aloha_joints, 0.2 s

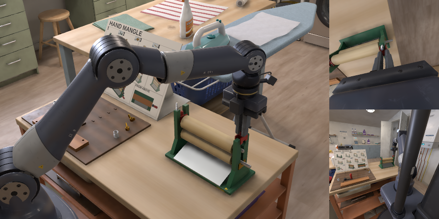R joints 26 52 42 0 86 -26, 602 -265 197, -1 0 -100, -1 -100 0, 9. Torso joints 525. Base. Camera -169 -763 860, 58 60 -55, 70 -71 -4
[0.454, 0.915, 0.731, -0.002, 1.500, -0.448, 0.08, 0.525, 0.000, 0.000, 0.000]

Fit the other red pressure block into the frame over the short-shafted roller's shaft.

[0.454, 0.927, 0.770, 0.000, 1.450, -0.448, 0.00, 0.525, 0.000, 0.000, 0.000]
